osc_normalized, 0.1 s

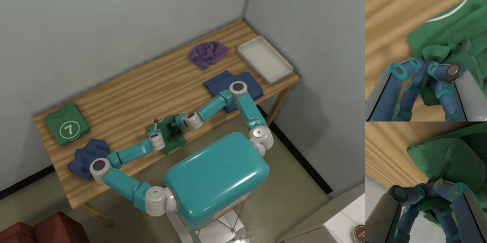R 455 -47 870, 62 18 -77, -22 97 6, 2, tips 0 -5 123, 7 0 121, 0 11 118, -10 0 123. L 451 98 869, 62 -17 -77, 11 -95 29, 0, tips 0 7 123, 8 0 124, 0 -7 123, -11 0 120. Base. Camera -250 329 2351, 40 -24 -88, -52 -86 0

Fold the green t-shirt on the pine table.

[0.025, -0.003, 0.044, -0.004, 0.022, 0.000, 1.00, 0.000, 0.000, 0.000, 0.000, 0.000, 0.000, 0.000, 0.000, 0.000, 0.000, 0.000, 0.000, 0.032, -0.002, 0.046, -0.003, 0.019, 0.001, 1.00, 0.000, 0.000, 0.000, 0.000, 0.000, 0.000, 0.000, 0.000, 0.000, 0.000, 0.000, 0.000, 0.000, 0.000, 0.000]
